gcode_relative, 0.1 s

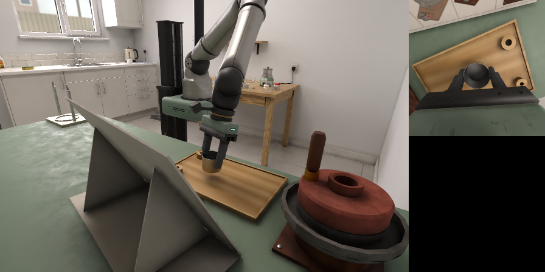R 399 -388 70, -8 -24 -97, -95 30 0, 55. Base. Camera 737 -872 374, -56 75 -36, 80 60 0

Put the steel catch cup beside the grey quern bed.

G91 G1 X23.5 Y9.1 Z5.3 A0.0 B-0.1 C2.1 S45.0
